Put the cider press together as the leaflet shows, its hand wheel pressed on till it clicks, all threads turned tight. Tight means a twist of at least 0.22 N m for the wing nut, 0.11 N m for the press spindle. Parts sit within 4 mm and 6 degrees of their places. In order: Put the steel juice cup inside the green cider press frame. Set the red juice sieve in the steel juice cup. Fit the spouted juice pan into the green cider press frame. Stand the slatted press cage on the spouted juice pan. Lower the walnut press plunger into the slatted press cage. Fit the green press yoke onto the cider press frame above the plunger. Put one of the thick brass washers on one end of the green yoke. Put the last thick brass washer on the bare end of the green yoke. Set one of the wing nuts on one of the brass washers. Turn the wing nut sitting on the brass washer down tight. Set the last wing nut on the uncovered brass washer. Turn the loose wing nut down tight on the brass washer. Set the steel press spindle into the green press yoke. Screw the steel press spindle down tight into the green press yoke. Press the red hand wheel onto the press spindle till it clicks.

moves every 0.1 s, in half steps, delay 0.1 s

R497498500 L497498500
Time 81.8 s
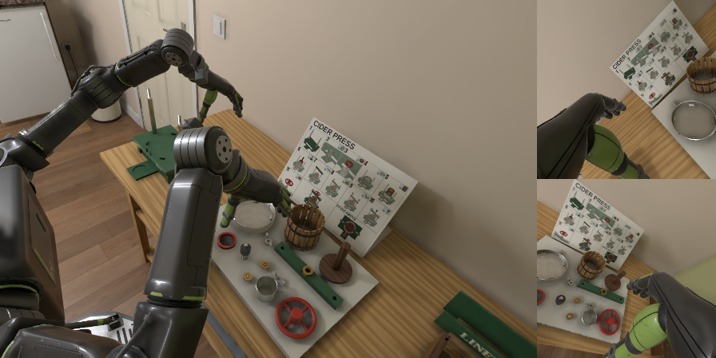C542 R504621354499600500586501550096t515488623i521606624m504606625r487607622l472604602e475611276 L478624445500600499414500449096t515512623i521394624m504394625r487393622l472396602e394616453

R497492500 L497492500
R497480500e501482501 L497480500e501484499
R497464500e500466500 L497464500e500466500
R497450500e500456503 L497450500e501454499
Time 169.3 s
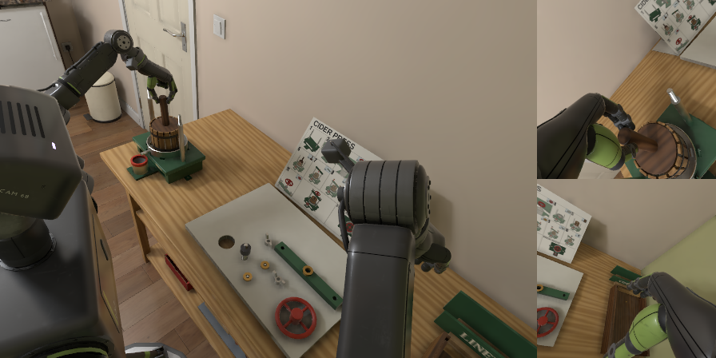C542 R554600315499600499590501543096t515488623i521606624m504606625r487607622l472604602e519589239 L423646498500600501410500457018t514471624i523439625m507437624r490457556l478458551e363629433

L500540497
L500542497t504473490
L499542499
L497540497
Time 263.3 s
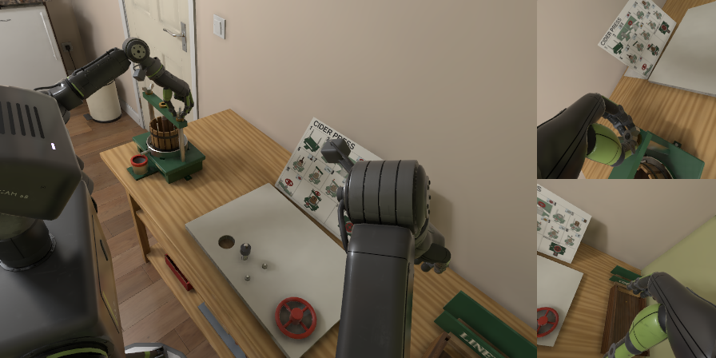C542 R554600315499600499590501543096t515488623i521606624m504606625r487607622l472604602e518589239 L441646479501600500401501483011t515466624i524442625m505439625r490457556l478458551e364627433

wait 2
L500498497t501482494i498508497m500509496
Lt500495499i500502499m500503499
Lt500501500i500499500m500499500
Lt500503500i500497500m500497500
Lt500505500i500494500m500495500
Lt501517499i500482500m500482500r500501502l500500503
Lt501515499i500485500m501486500r500502506l501502505
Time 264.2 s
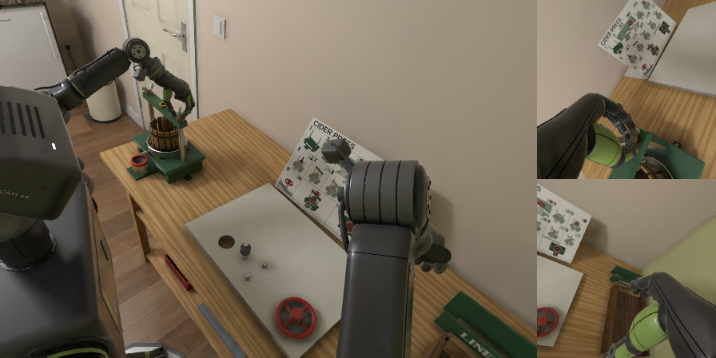C542 R554600315499600499590501543096t515488623i521606624m504606625r487607622l472604602e518589239 L441646479500600500401501483022t514472625i524436625m505434625r490457556l478458551e364627433

Lt500509500m501492500r500502504l501503504
Lr500502506l501502504
Lr500501505l500501504
L501496504500498500500l500500503
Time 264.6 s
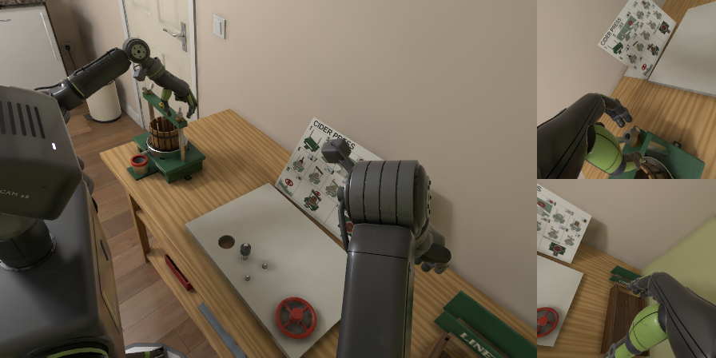C542 R554600315499600499590501543096t515488623i521606624m504606625r487607622l472604602e518589239 L441646479500600500401501483047t515484624i524423625m506423625r490459561l479461556e364627433

L515492529500488500500r500500502
L533488549500478500500r500500501
L552490537500474500500
L558494508500474500500
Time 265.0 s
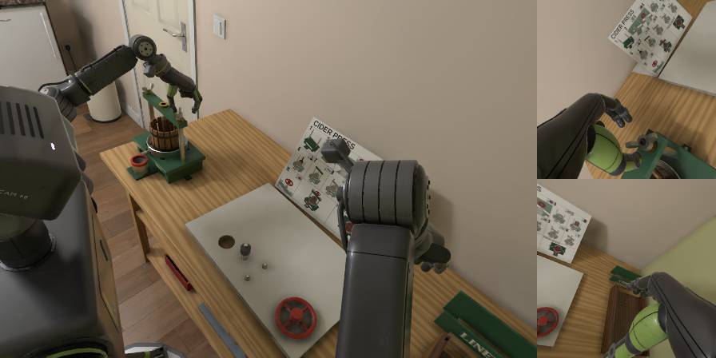C542 R554600315499600499590501543096t515488623i521606624m504606625r487607622l472604602e518589239 L445645486501600500404500473046t515484625i524423625m506423625r490460566l478461559e368625436

L544498471503474500500
L521498449503474500500t502496499
L483496445500474500500t504496500
L454496458500476500500t506499500
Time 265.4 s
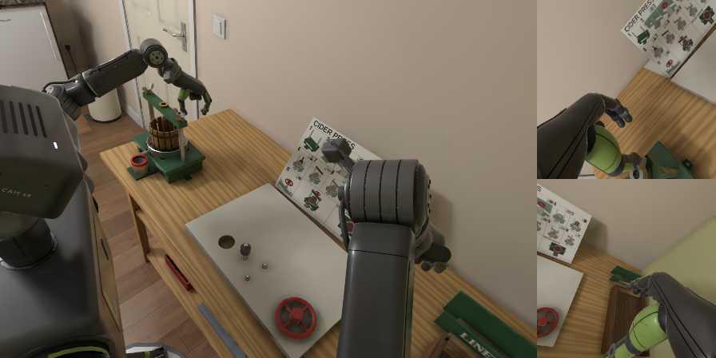C542 R554600316499600499590501543096t515488623i521606624m504606625r487607622l472604602e518589239 L453645483500600501410500457046t510483624i524423625m506423625r490460566l478461559e370624437

L440498489500484500500t504502500
L444500521t502504500
L470500548
L502500557t498504501
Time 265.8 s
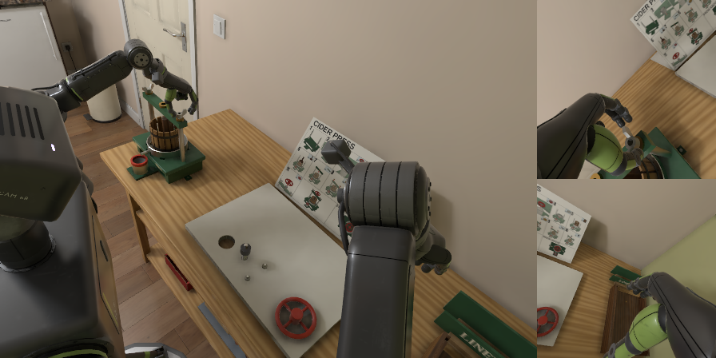C542 R554600315499600500590501543096t515488623i521606624m504606625r487607622l472604602e518589239 L443645480500600501415501447043t518481624i524423625m506423625r490460566l478461559e362627432

L536500543
L554498516t496500500
L555496481t497496500
L540496451t499494500
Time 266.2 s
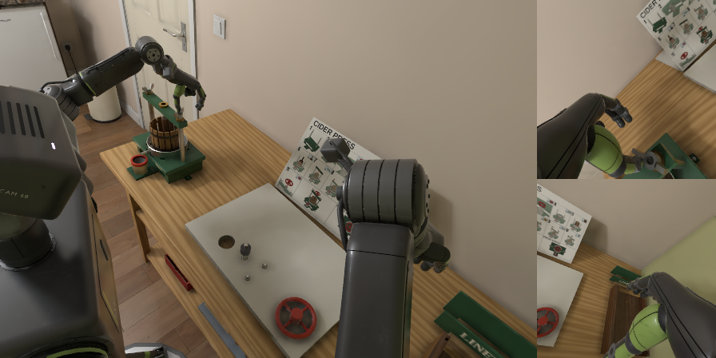C542 R554600316499600499590501543096t515488623i521606624m504606625r487607622l472604602e518589240 L449645489500600500415500447051t513489625i524423625m506423625r490460566l478461559e369624436

L505496437t504494500
L472496439t508497500e462518478
L447498467t508501500e458522473
L438500502t505504500e469520480
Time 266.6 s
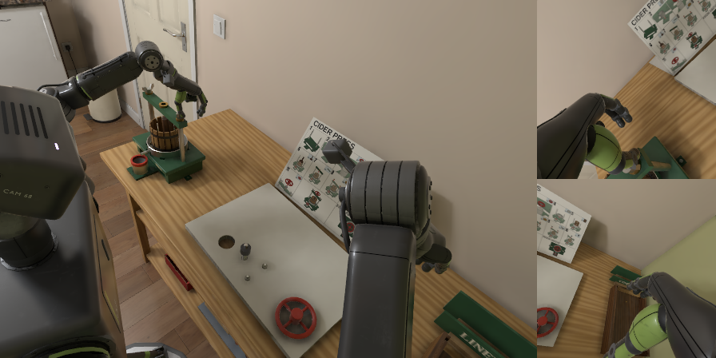C542 R554600315499600499590501543096t515488623i521606624m504606625r487607622l472604602e518589239 L450645479500600501415500448041t513479624i524423625m506423625r490460566l478461559e366625435

L455500537t502505500
L485502556t499505500
L524500551t497504500
L549498531t495502500
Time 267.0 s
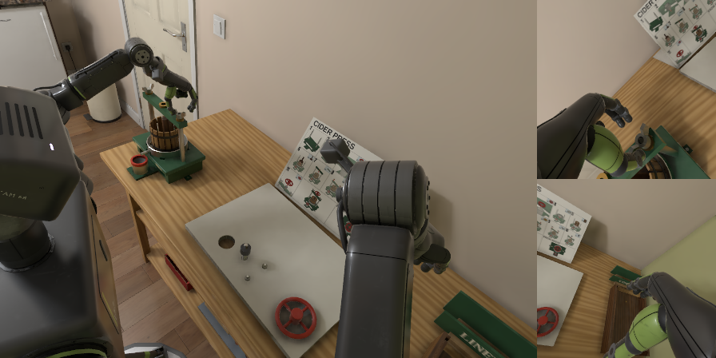C542 R553600315500600499590501543096t515488623i521606624m504606625r487607622l472604602e518589239 L442646486500600500415500447048t520485624i524423625m506423625r490460566l478461559e364627433

L557496495
L548496463t497495500
L519496440t502494501
L490496434t508495501
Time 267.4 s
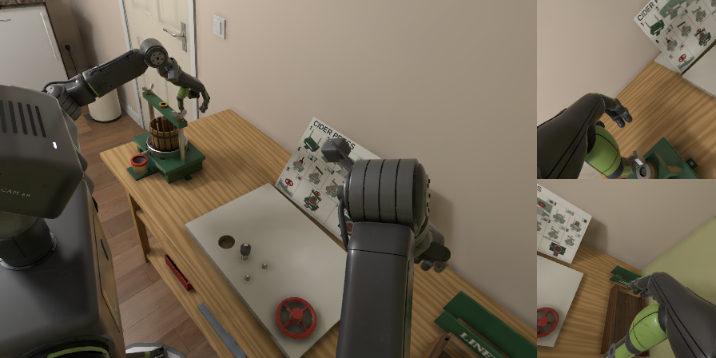C542 R554600316499600499590501543096t515488623i521606624m504606625r487607622l472604602e518589240 L452646485500600500415500448047t507485623i524423625m506423625r490460566l478461559e370624437

L456498453t509500501
L439498485t507504501
L445500522t504505501
L470500551t501505501
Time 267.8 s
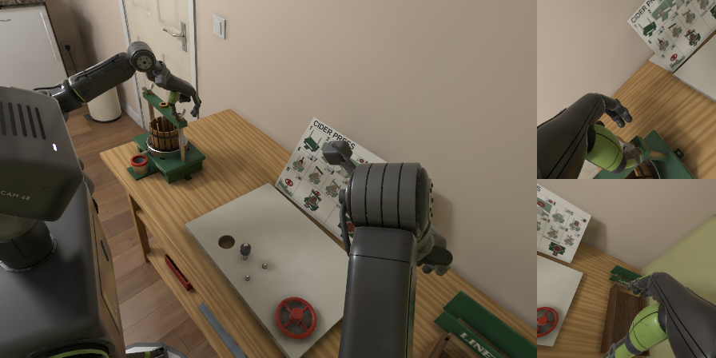C542 R554600315499600500590501543096t515488623i521606624m504606625r487607622l472604602e518589239 L444645479500600501415500447043t518480625i524423625m506423625r490460566l478461559e363627433

L508500557t498504500
L538498543t496503500
L555498510t495500499
L555498478t496496499
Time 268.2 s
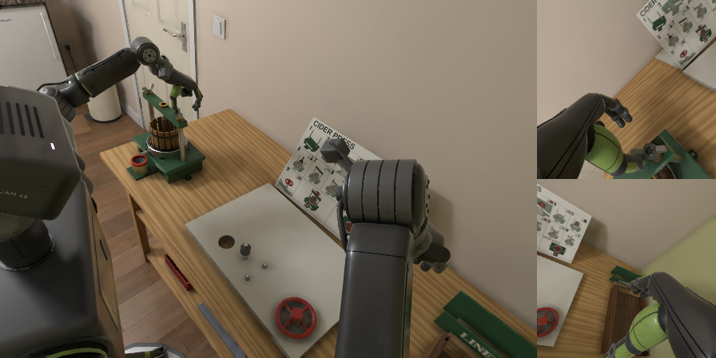C542 R554600315499600499590501543096t515488623i521606624m504606625r487607622l472604602e518589240 L446646489500600500415500447052t517490625i524423625m506423625r490460566l478461559e367625435

L534496448t499494499
L503496434t504494500
L468496443t507498501e459520475
L444498467t508502501e458524473
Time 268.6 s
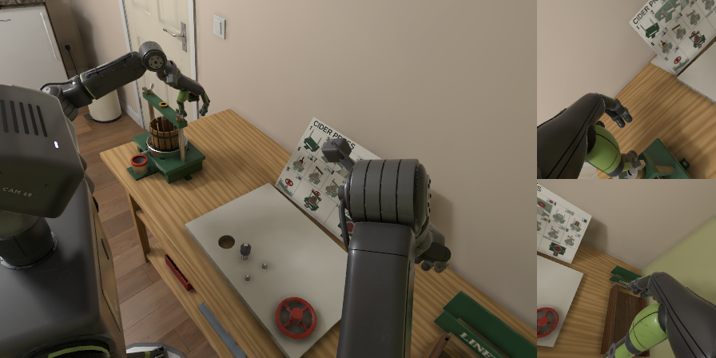C542 R554600316499600499590501543096t515488623i521606624m504606625r487607622l472604602e518589239 L452646482500600501415500448042t509480623i524423625m506423625r490460566l478461559e368625436

L442500506t505504501
L458500540t502505501
L491500556
L524498551t497503500
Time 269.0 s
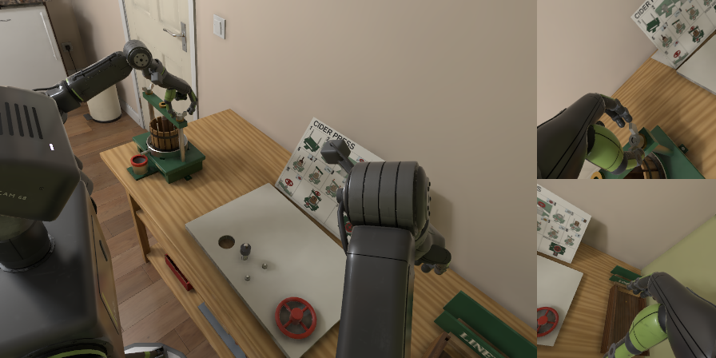C542 R553600315499600500590501543096t515488623i521606624m504606625r487607622l472604602e518589239 L441646483500600500415500447045t520483625i524423625m506423625r490460566l478461559e362628432

L547498523t496501500
L551496495t495498499
L535496488t497495499
L516494488t502492500
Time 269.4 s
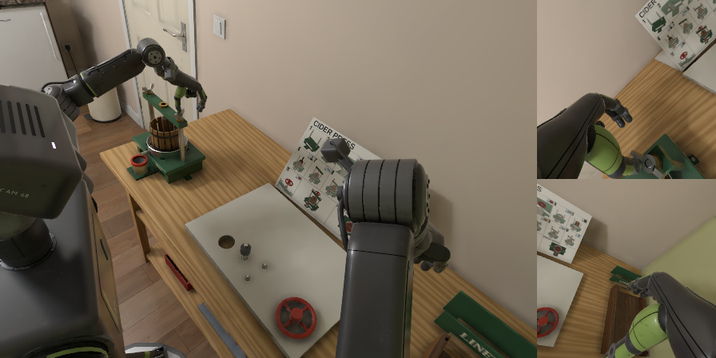C542 R554600316499600499590501543096t515488623i521606624m504606625r487607622l472604602e519589240 L449646488500600500415500447053t512491625i524423625m506423625r490460566l478461559e369624436

L506494492t506490500
Lt507488500
Lt509487500
Lt510486500
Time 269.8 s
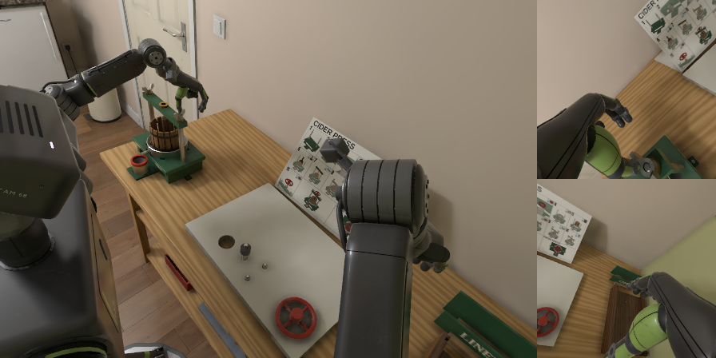C542 R553600315500600499590501543096t515488623i521606624m504606625r487607622l472604602e518589239 L450646488500600500415500447053t509491624i524423625m506423625r490460566l478461559e370624437

L507494493t510486499
L509494489t510486499
L512494484t511485499
L514494482
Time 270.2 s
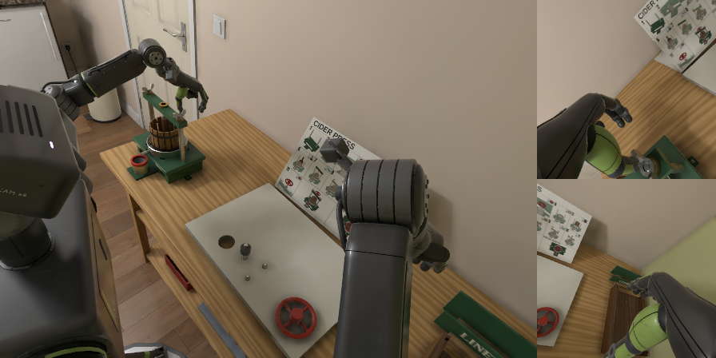C542 R553600315500600499590501543096t515488623i521606624m504606625r487607622l472604602e518589239 L450646487500600500415500448049t510487624i524423625m506423625r490460566l478461559e370624437

L514494480t514486499
L503496497500500500500t515486499
Lt518486499
Lt516488499
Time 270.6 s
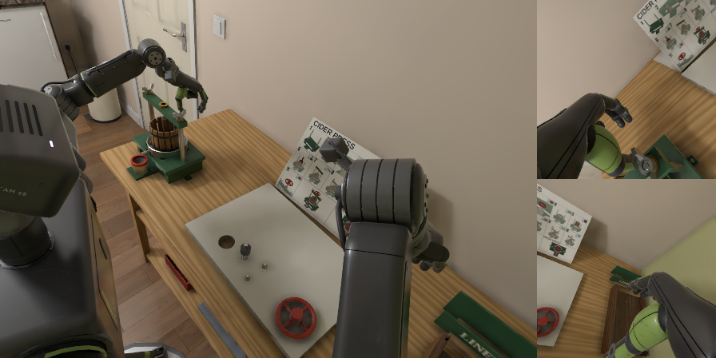C542 R553600315500600499590501543096t515488623i521606624m504606625r487607622l472604602e518589239 L450646487500600500415500448046t511483624i524423625m506423625r490460566l478461559e370624437

hold
Lt514489498
hold
hold
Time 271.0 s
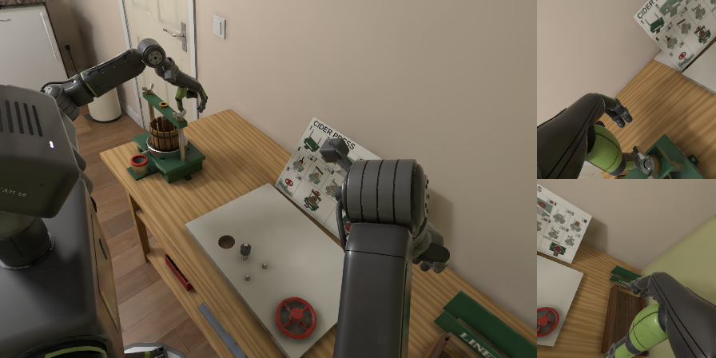C542 R553600315500600499590501543096t515488623i521606624m504606625r487607622l472604602e518589239 L449647488499600501415500448044t515482624i524423625m506423625r490460566l478461559e370624437

L515496487t513490498
L519494483500498497500t513491499
L521494481
L521494481t515491499
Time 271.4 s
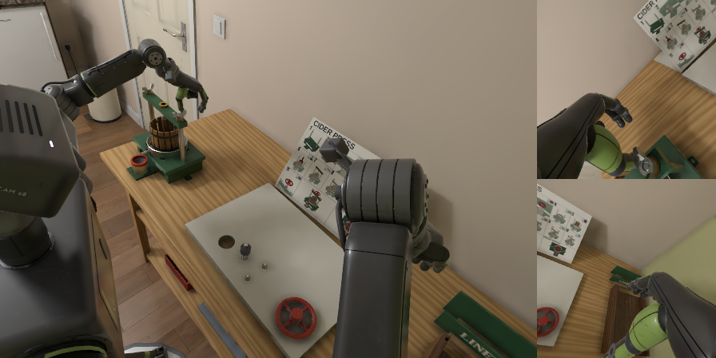C542 R553600315500600499590501543096t515488623i521606624m504606625r487607622l472604602e518589239 L450647487500600501415500448045t514483624i524423625m506423625r490460566l478461559e370624437

hold
L517494483
Lt518490498
Lt519490498
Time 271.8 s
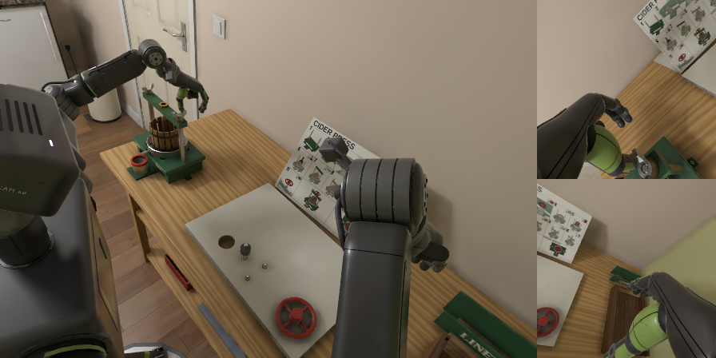C542 R553600315500600499590501543096t515488623i521606624m504606625r487607622l472604602e518589239 L450646487500600501415501448046t511484624i524423625m506423625r490460566l478461559e370624437

L513492488t520490498
L506484498
L500470506t521490498i500499500m500499500
L503446500500496500500
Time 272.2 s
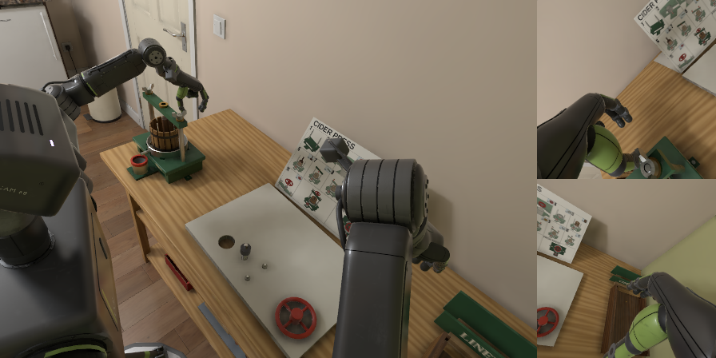C542 R553600315500600499590501543096t515488623i521606624m504606625r487607622l472604602e518589239 L450645488500600501414500448044t517482624i524423625m506423625r490460566l478461559e370624437

L511428482500494500500
L527430452500492500500t511497499
L535452428500490500500t490506502
L547486408500488500500t486509502
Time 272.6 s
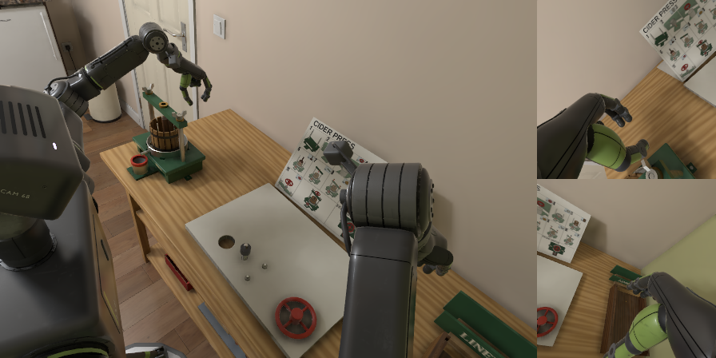C542 R554600314499600500590501543096t515488623i521606624m504606625r487607622l472604602e518589239 L455633482500600501417501445038t531475623i524422625m506422625r490460566l478461559e375622439

L552516395500490500500t486508501
L555536390499490501500
L553544391499492501500
L553548391500492500500
